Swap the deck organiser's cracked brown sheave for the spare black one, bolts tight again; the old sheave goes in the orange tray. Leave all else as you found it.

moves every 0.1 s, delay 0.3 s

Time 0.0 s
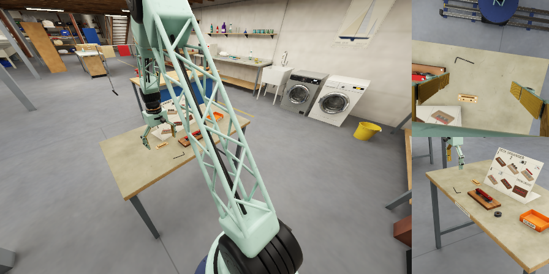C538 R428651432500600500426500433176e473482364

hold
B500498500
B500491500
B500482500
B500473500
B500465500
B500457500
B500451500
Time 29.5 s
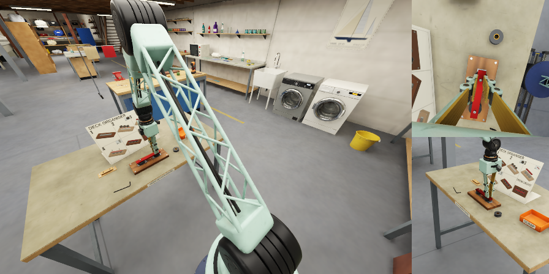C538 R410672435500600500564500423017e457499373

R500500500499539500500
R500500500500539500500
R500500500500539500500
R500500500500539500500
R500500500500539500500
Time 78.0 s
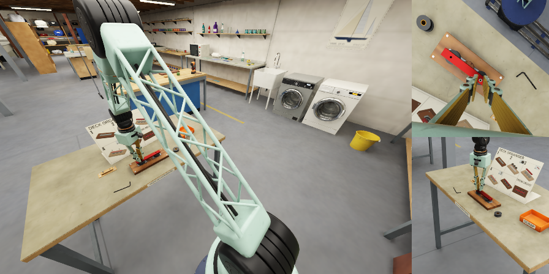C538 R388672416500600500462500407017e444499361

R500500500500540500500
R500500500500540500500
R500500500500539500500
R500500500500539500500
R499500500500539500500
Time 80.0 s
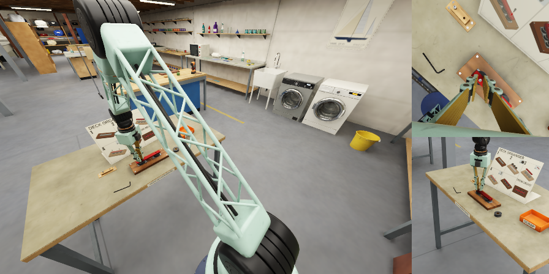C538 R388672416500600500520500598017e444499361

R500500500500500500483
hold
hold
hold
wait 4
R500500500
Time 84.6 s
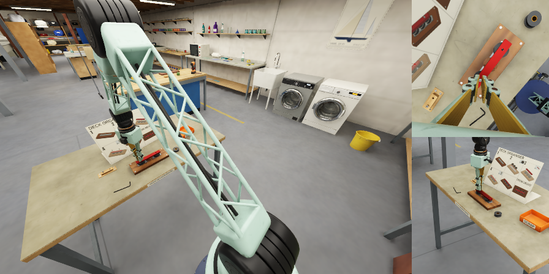C538 R388672416499600500596501473007e444499361

R500500500500487500510
R500500500500495499509
R500500500500499500500
hold
hold
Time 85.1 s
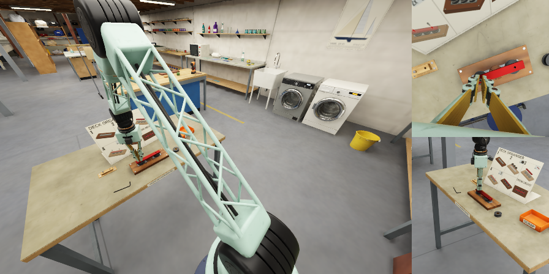C538 R388672416500600500597500526007e444499361

hold
R500500500500508500500
R500500500500524500500
R500500500500535500500
R500500500500539500500
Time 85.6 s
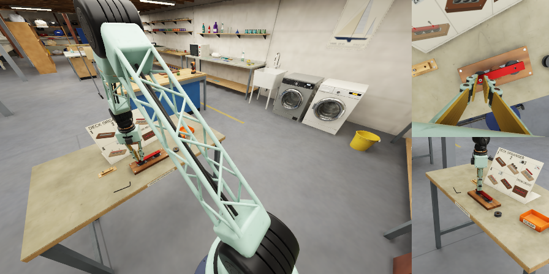C538 R388672416500600500596500527017e444499361

R500500500500540500500
R500500500500540499500
R500500500500540499500
R500501500500539500500
R500500500500539500500
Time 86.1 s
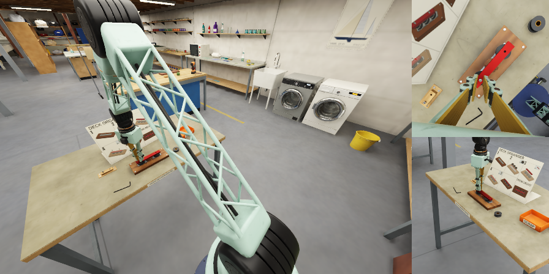C538 R388672416500600500594500466017e444499361

R500500500500539500500
R499500500500540500500
R500500500500540500500
R500500500500539500500
R500500500500539500500
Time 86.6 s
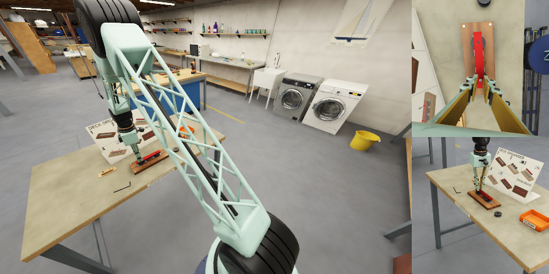C538 R388672416500600500544500410017e444499361

R500500500500539500500
R500500500500539500500
R500500500500539500500
R500500500500539500500
R500500500500539500500
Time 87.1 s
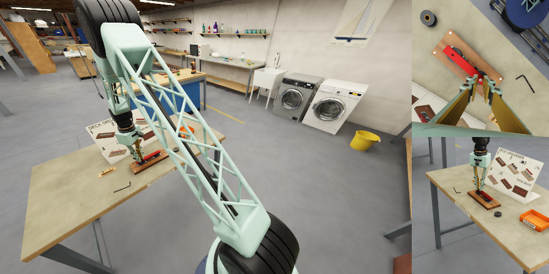C538 R388672416500600500469500405017e444499361

R500500500500539500500
R500500500500540500500
R500500500500540500500
R500500500500539500500
R500500500499539500500
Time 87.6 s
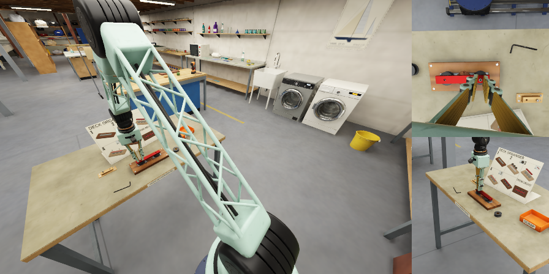C538 R388672416500600500412500452017e444499361

R500500500499539500500
R500500500500540500500
R500500500500540500500
R500500500500539500500
R500500500500539500500
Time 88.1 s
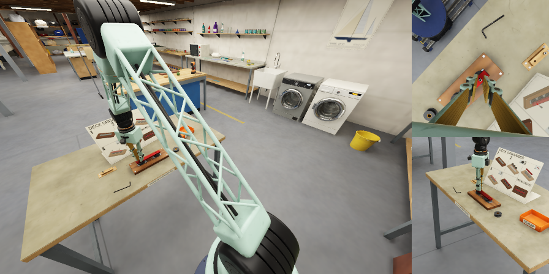C538 R388672416500600500403500526017e444499361

R500500499500539500500
R500500500500539500500
R500500500500539500500
R500500500500539500500
R500500500500539500500
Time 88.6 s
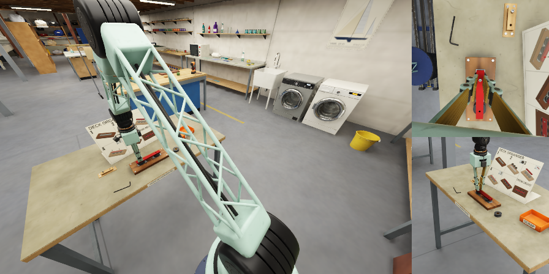C538 R388672416500600500448500586017e444499361

R500500500500531500500
R500500500500519500500
R500500500500509500500
hold
R500500500500500500500
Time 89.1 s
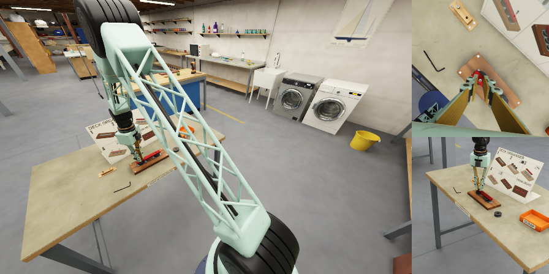C538 R388672416500600500517500599017e444499361

R500500500500500500483
hold
hold
hold
hold
hold
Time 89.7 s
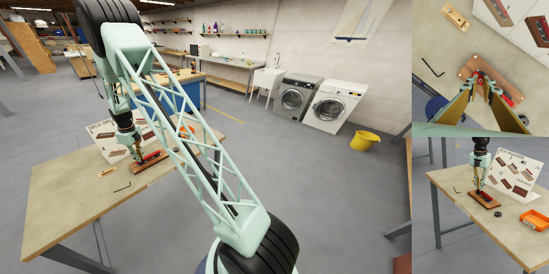C538 R388672416500600500525500597015e444499361

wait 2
R500500500500483500500
R500500500500466500500
R500500500500461500500
R500500500500461500500
R500500500500461500500
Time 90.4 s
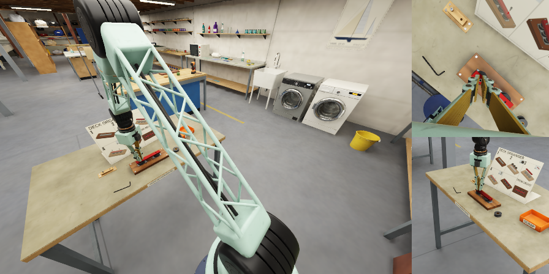C538 R388672416500600500515500599007e444499361

R500500500500461500500
R500500500500461500500
R500500500500461500500
R500500500501461500500
R500500500501461500500
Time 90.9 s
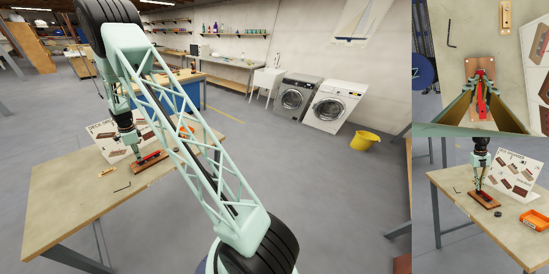C538 R388672416500600499443500582007e444499361

R500500500500461500500
R500500501499461500500
R500500501500461500500
R500500500501460500500
R500500500501461500500
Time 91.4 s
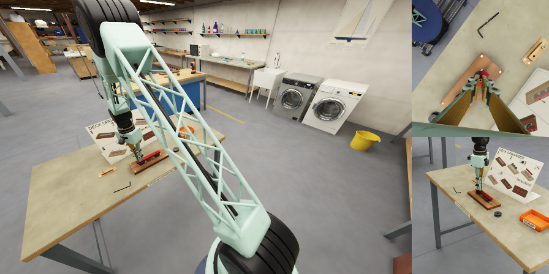C538 R388672416500600500402500520007e444499361

R500500500500461500500
R500500500500461500500
R500500500500461500500
R500500500500460500500
R500500500500461500500
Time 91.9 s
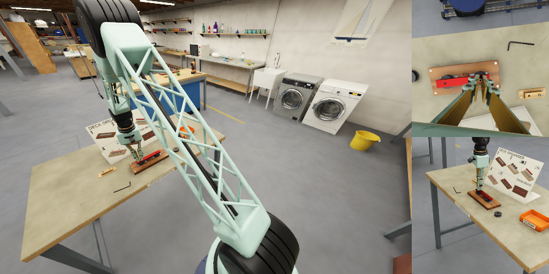C538 R388672416500600500415500447007e444499361

R500500500501461500500
R500500500501461500500
R500500500500461500500
R500500500500461500500
R500500500500461500500
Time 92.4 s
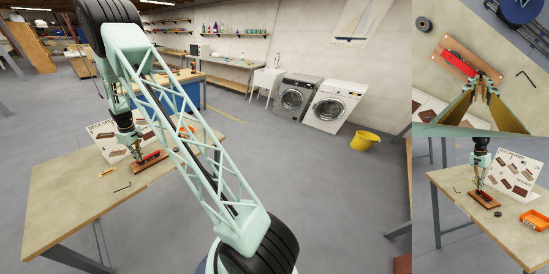C538 R388672416500600500475500403007e444499361

R500500500500461500500
R500500500500461500500
R500500500500461500500
R500500500500461500500
R500500500500461500500
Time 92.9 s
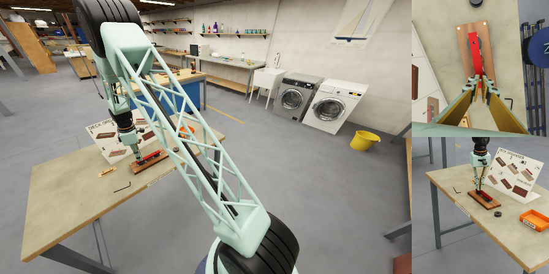C538 R388672416500600500548500412007e444499361

R500500500500461500500
R500500500500461500500
R500500500500461500500
R500500500500460501500
R500500500500463501500
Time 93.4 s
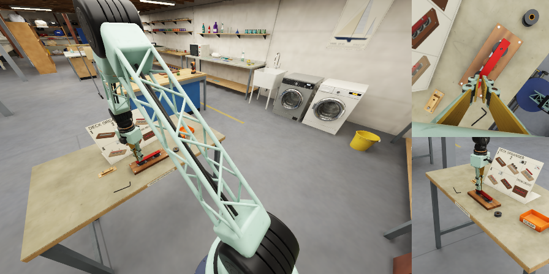C538 R388672416500600500595500470007e444499361

R500500500500469500500
R500500500500479500500
R500500500500491500500
R500500500500498500500
hold
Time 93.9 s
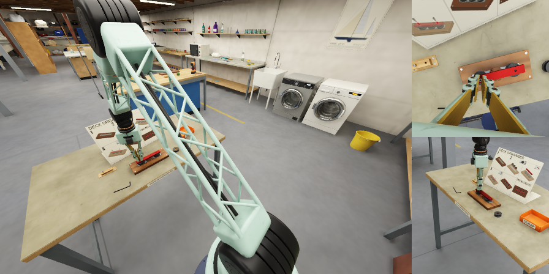C538 R388672416500600500592500539007e444499361

hold
R499490500
R495481499500501500500
R482481495500507500500
R467490493500513499500
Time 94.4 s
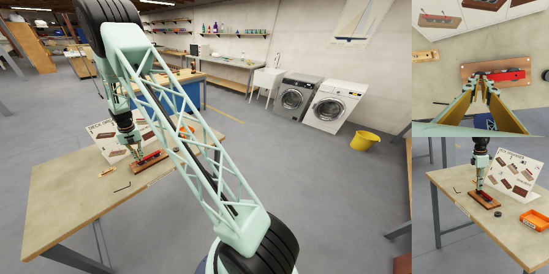C538 R388672415500600500589500546007e444499361

R458496491500516499500
R454499489500517500500
R452501489500517501500
R452501489500517501500
R453500489500517502500
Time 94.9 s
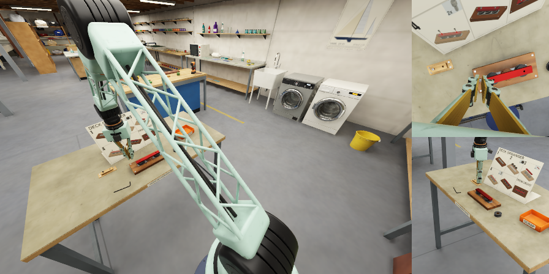C538 R373665412501600500596499528007e439499356

R453501489501517502500
R457505490501517502500
R462509491501516502500
R474517494500510502500
R486522497
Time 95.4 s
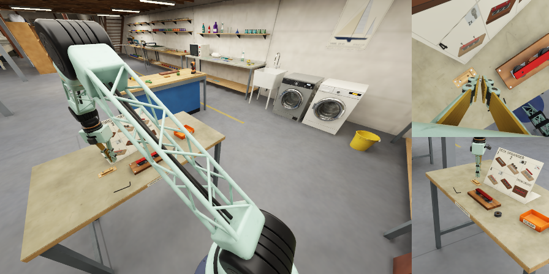C538 R347665406502600500600498495007e425510352

R495523499
R499517499500500502500
R501511500
R501506500
hold
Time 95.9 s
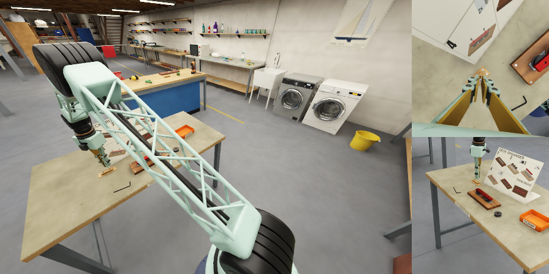C538 R337675404501600499598499483007e417520351

hold
hold
R500505501
R500510501
R500512500
R500510500500500500512
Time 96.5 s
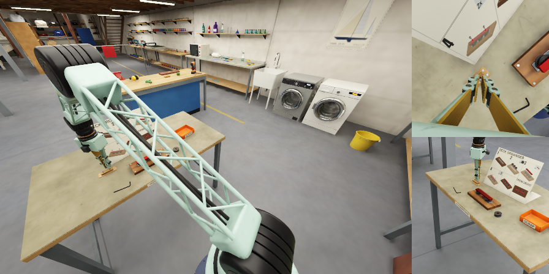C538 R338677404500600500598500483007e416521352

R500506500
R500503500
hold
hold
hold
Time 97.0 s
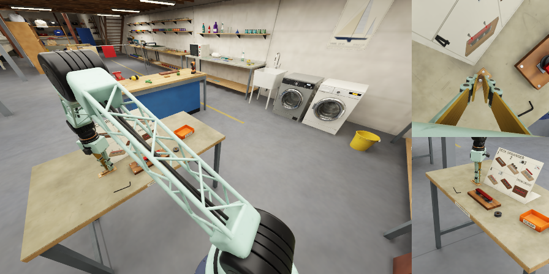C538 R338682404500600499598500483020e415525353

hold
R500489500
R502477501500500500524
R508469502500501500500
R515472506500504500500
R529479510500509500500
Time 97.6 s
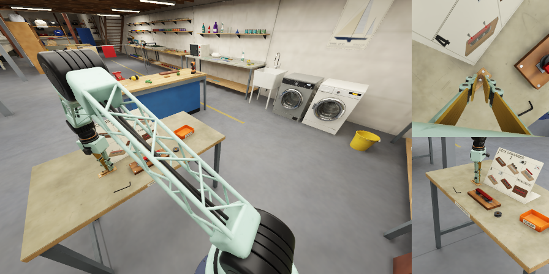C538 R338680404500600499598500483020e416523352

R541488515500513499500
R547495517499515499500
R548499517499515499500
R549500517499515499500
R548500517500515499500
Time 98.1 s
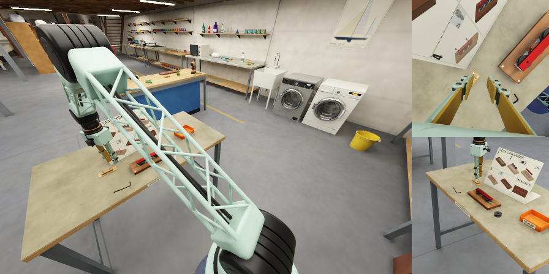C538 R350668408499600501596501471044e425511353

R548500517500515498500
R548499517500515498500
R547501517499514498500
R545500515499513498500
R535503512500511499500
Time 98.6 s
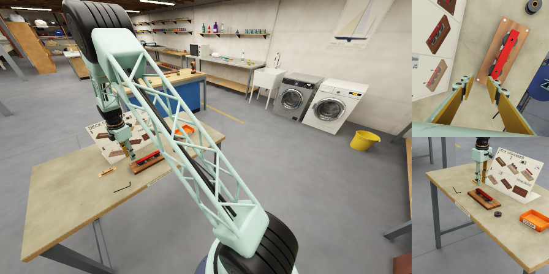C538 R376667417498600500583501444044e440501360

R524507508500508499500
R513511505500505498500
R506513503
R502514501
R501513500
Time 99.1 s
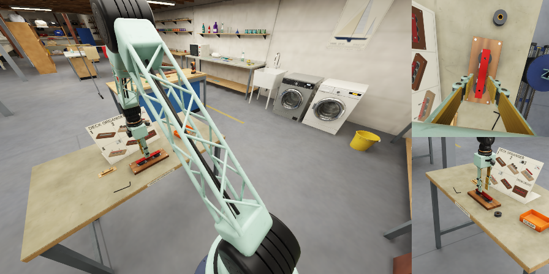C538 R397669425498600500568501427044e451497366

R500508500
hold
hold
R499500500500500500460
R499500500500500500460
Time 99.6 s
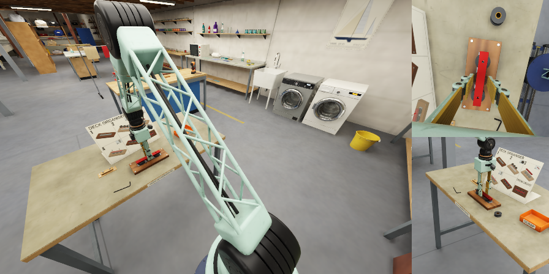C538 R399675425500600499567500426044e450501369

R500500500500500500460
R500500500500500500460
R500500500
hold
hold
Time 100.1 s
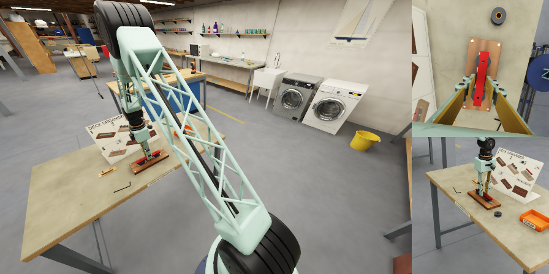C538 R399675425500600499567500426026e450501369

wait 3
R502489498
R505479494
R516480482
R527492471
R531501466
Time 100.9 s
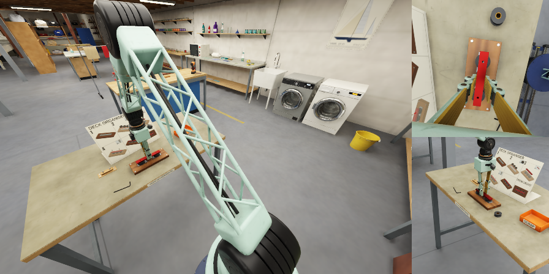C538 R399674425500600500567500426025e451500367

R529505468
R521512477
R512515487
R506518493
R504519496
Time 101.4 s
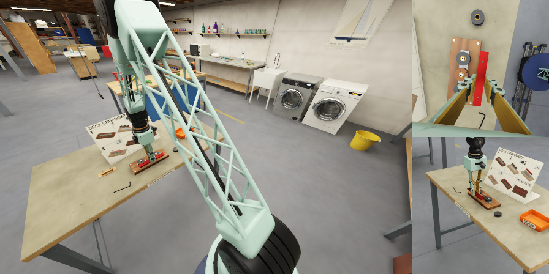C538 R412670411498600501567502426025e457488360

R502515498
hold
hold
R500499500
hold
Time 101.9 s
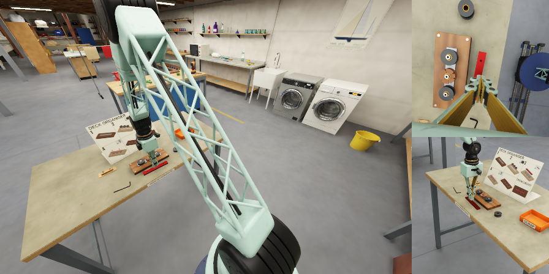C538 R416679407500600500567500426000e455492363

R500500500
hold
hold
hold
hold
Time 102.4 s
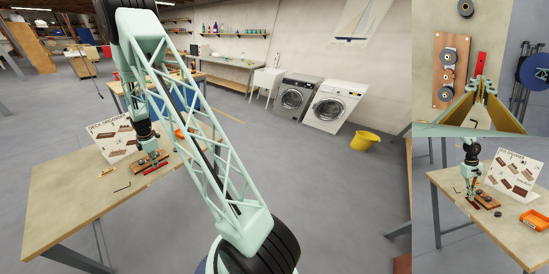C538 R416679407500600499567500426000e455492363

R500498500500500500540
R499489501500500500540
R497480504500500500540
R488479513500500500540
R478485524500500500540
R471493532500500500533
R470499534500500500500
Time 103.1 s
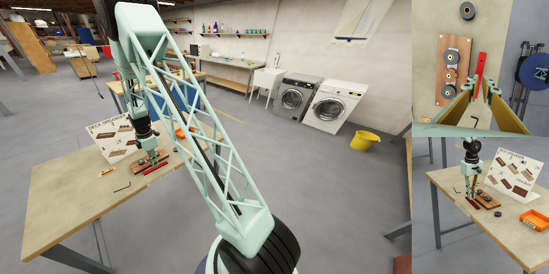C538 R415674407500600500567500426021e456489361

R475506527
R482510519
R490513511
R495516506
R498517502
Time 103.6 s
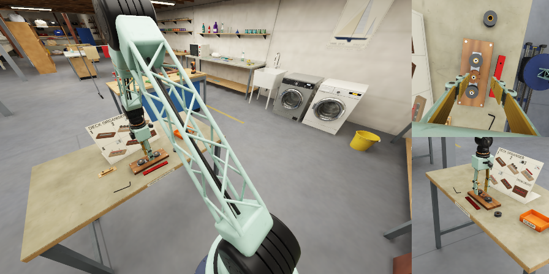C538 R402671422501600498567498426068e452497366

R500514500
R500509499
R500503500
hold
R500499500500500500460
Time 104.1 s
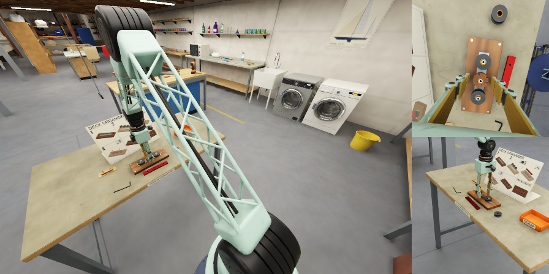C538 R399679425500600499567499426068e449503370

R500500500500500500460
R500500500500500500460
R500500500500500500460
R500500500500500500460
R500500500500500500490
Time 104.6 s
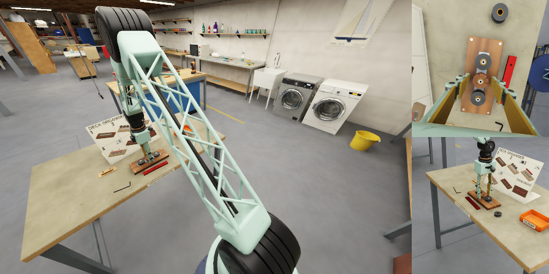C538 R399679425500600500567500426066e448503370

R500500500500500500490
R500500500500500500490
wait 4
R500491500
R500481500
R502473502
R504474507
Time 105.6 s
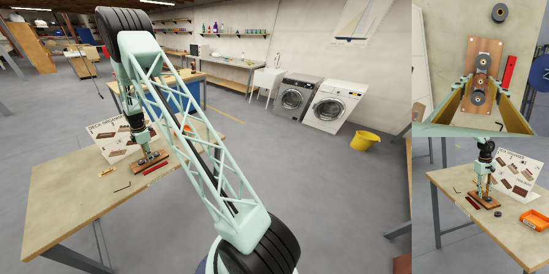C538 R399679425500600500567500426047e448503370

R514482520499504500500
R523492533500509500500
R529499540499511500500
R530500542500510500500
R531501542501510499500
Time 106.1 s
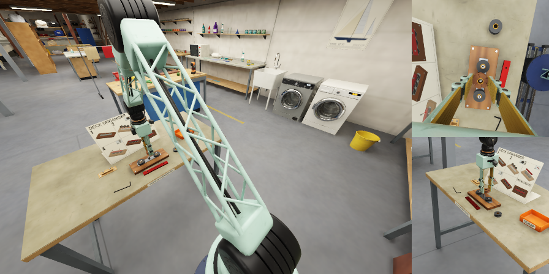C538 R403667432500600500564500423047e454497368

R531501542502511499500
R531500542502511499500
R530500543502510499500
R530501543501510499500
R529501543501511500500
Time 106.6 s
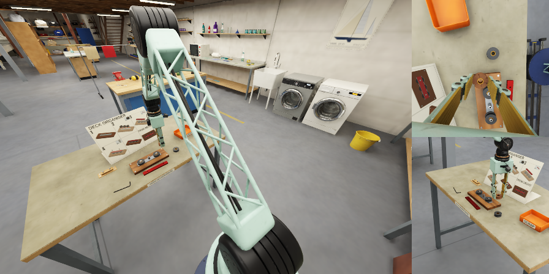C538 R420667454499600499547499412047e465502381

R528501543502511500500
R527501544502511499500
R526500545502510499500
R525501546502509500500
R522500546502508500500
